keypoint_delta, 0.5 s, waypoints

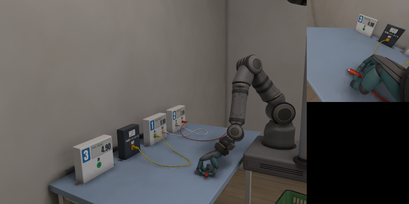R 192 490 925, -16 90 -41, -93 1 37, 1, tips 15 28 90, 16 47 91, 5 37 54. Base. Camera 489, -1 18 98, 100 5 0

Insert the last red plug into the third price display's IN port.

R500434500496500501504499498t500503499i501497498m500500500 B500500500
